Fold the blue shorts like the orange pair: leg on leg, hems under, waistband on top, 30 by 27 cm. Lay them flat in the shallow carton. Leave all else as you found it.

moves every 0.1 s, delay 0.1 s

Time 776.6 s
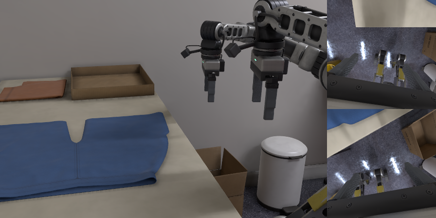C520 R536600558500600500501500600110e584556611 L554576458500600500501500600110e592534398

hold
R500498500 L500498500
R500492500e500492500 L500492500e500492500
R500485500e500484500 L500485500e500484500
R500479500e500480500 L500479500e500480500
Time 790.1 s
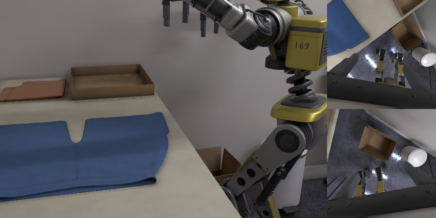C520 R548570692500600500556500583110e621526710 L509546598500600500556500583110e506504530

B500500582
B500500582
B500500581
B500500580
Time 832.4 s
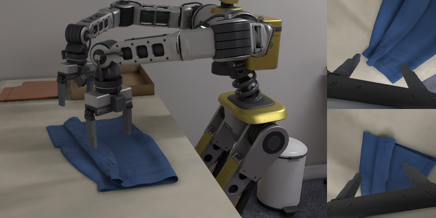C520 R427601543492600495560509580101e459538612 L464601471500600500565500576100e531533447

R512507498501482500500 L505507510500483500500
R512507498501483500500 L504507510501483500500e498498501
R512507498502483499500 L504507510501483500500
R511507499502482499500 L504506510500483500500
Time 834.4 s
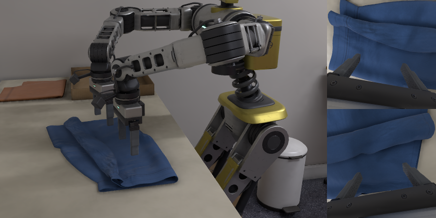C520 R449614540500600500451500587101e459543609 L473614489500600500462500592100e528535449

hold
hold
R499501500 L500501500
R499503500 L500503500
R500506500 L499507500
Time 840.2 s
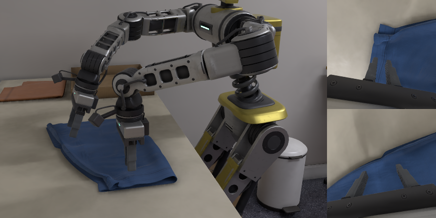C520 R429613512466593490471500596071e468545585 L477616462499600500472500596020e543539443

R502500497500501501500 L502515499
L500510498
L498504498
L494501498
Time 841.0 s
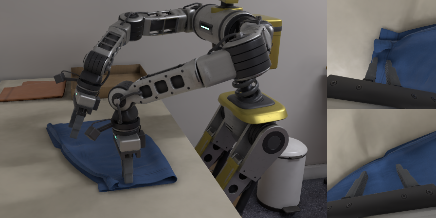C520 R430613511464593490473500596071e469545584 L474623460500600500473500596020e539541444

L485500497e486497505
L487500497
L488500497
L488499496
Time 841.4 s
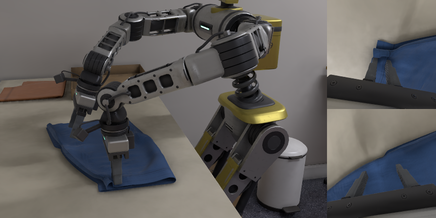C520 R430613511464593490473500596071e469545584 L468623458500600500473500596020e533541446

L488499496
L488499497
L489499497
L490498498
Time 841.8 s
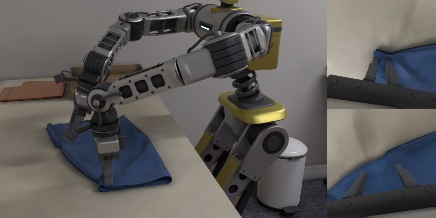C520 R430613511464593490473500596071e469545584 L462622457500600500473500596020e529541448

L491496499
L492493500
L493490500
L494487500
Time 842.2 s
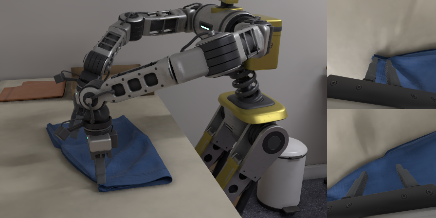C520 R430613511464593490473500596071e469545584 L458621456500600500473500596020e526541449

L495486500
L496487500
L497490501
L499493501
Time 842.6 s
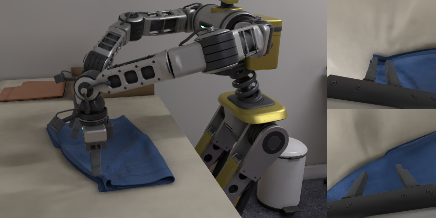C520 R430613511464593490473500596071e469545584 L456615456500600500473500596020e525540450

L500496500
L500498500
hold
hold
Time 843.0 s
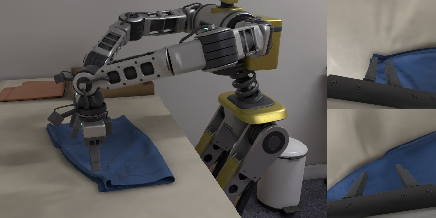C520 R430613511464593490473500596071e469545584 L456613456500600500473500596020e525539450

hold
L502500502500501501540
L505499504500500501540
L509498506499500501540
L513498510499500502514e514494494
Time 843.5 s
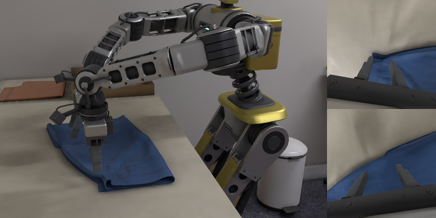C520 R430613511464593490473500596071e469545584 L457612457499600500473500596056e526539449

L517498514499499503500e517494493
L521497518499499504500e523497491
L525497523499499505500e525498491
L526497528499499505500
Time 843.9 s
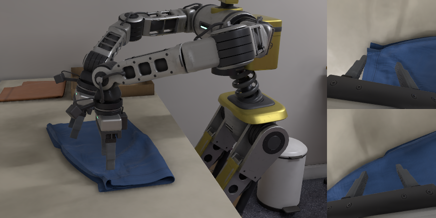C520 R430613511464593490473500596071e469545584 L464611463495600498472500596070e534537446

L522498531499500505500
L517499532498500505500
L511499533498500505500
L505499534499500505500
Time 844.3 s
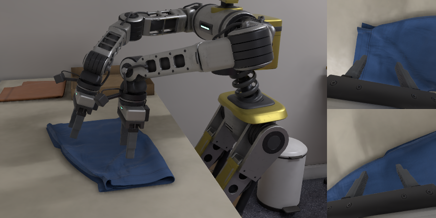C520 R430613511464593490473500596071e469545584 L474610476486599496472500596070e541536444

L501501536499500505500e482496506
L499502537499500506500
L499502538499500506500
L499502540498500505500
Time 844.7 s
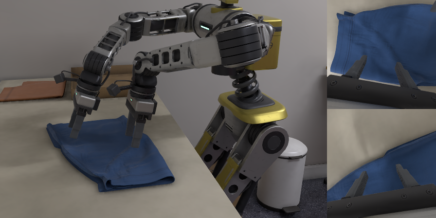C520 R430613511464593490473500596071e469545584 L475611492478597493472500596070e535535446

L499504541498500505500
L499504540499500505500
L499504536499500505500e467502521
L499504532499500504500e470501521
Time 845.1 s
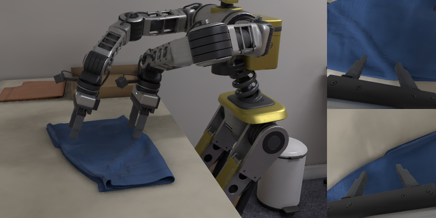C520 R430613511464593490473500596071e469545584 L475612510470595491472500596070e520537453

L499504526499500503500
L500503520500500503500
L500502513500500502500
L500501508
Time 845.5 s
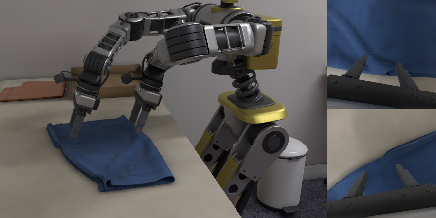C520 R430613511464593490473500596071e469545584 L475614522465593490472500596070e509538462

L499501504
hold
hold
hold
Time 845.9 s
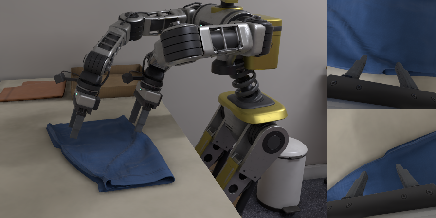C520 R430613511464593490473500596071e469545584 L475614524464593489472500596070e507539463

R499501500 L500501500
R499503500 L500502500
R500506499 L499504500
R500507499 L499507499
R500509500500499500500 L499509499
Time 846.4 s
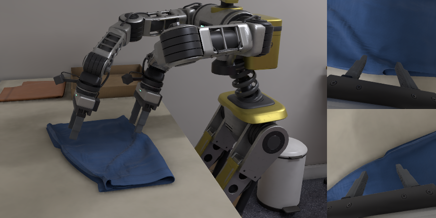C520 R429614511464593490473500596071e469546583 L475615524464593489472500596070e507539463

R499511500 L498509500
R499511499 L498510500
R500511499 L498510499
R500511499 L498510499
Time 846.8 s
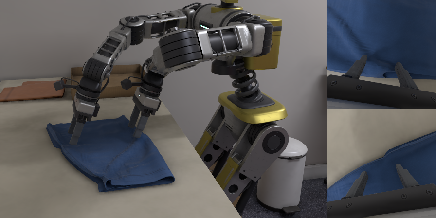C520 R429618511464593490472500596071e470549583 L474618524464593489472500596070e507542464

R499511499 L498509499
R499510499500499500500 L498508500e498502502
R499508500 L499507500e498501502
R499505500 L499505500
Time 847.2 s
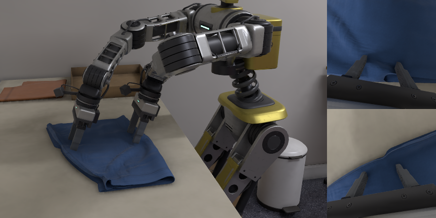C520 R429623510464593490472500596071e471552581 L473623524464593489472500596070e506544464

R500503500 L499503499
R500502500
hold
hold
R500502500500500500497 L500501500500500500497
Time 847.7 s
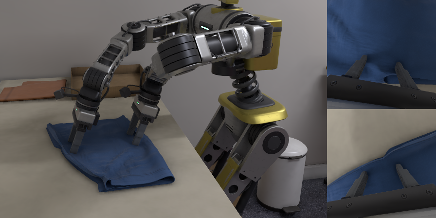C520 R429625510464593489471500596071e471553581 L473625524464593489472500596070e506545465

R500502500500500500508
R500502500500500500497
L499501500500500500497
R499502501500500500497
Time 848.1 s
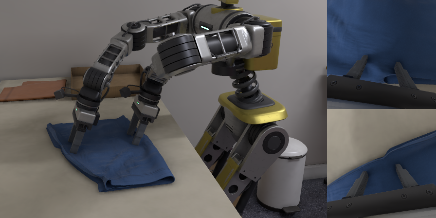C520 R429625510464593489471500596069e471553581 L473625524464593489472500596067e506545465

L500501500500500500497
R500502500500500500497
L500501499500500500497
R500502500500500500497
